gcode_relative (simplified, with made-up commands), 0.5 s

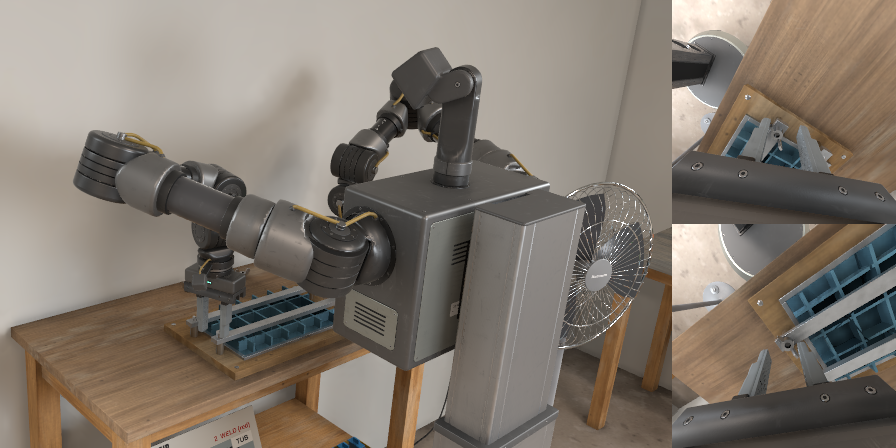R 397 -116 79, 0 0 -100, 35 94 0, 38. L 395 234 78, 0 0 -100, 93 36 0, 38. Base. Camera -739 1078 808, 66 -67 -33, -69 -72 8

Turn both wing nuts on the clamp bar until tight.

T1 G91 G1 X-17.9 Y-28.0 Z-0.3 A0.1 B-0.1 C9.9 S37.7
T2 G91 G1 X33.2 Y-4.0 Z-1.0 A0.0 B-0.1 C11.1 S37.8
M100 (base) -0.1 0.0 0.1
